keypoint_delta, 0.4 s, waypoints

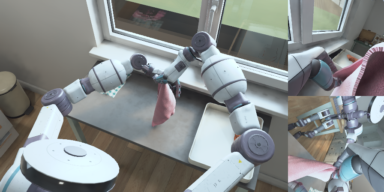R 31 969 832, -55 74 38, -57 0 -82, 0, tips 21 49 154, 32 65 156, 5 63 154. L 103 1158 875, 29 69 -66, -92 1 -39, 5, tips 22 -40 154, 23 -77 155, 8 -54 93. Base. Camera 1315, -3 80 60, 100 4 0

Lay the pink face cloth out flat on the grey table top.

R500500500t502520493i498485494m500496498 L500499500505499502495499498t500494500i501506500m500500500 B500500500
